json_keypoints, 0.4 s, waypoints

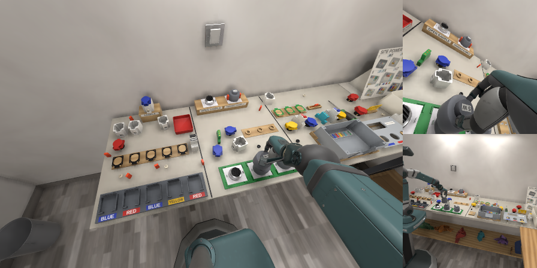R 256 404 161, 1 0 -100, 46 89 0, 19, tips 16 23 124, 16 68 125, 7 45 63. Base. Head 76 55. Camera -44 243 633, 14 56 -82, 97 -24 0
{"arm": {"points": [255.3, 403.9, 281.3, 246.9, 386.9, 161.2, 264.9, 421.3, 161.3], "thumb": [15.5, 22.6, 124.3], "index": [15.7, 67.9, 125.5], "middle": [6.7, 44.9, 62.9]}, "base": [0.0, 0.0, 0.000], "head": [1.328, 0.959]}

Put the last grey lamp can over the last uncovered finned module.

{"arm": {"points": [256.0, 404.1, 281.1, 251.1, 393.7, 161.1, 262.2, 414.8, 161.2], "thumb": [17.0, 36.5, 121.3], "index": [17.2, 54.5, 122.2], "middle": [6.7, 45.0, 62.8]}, "base": [-60.1, 0.3, -0.011]}
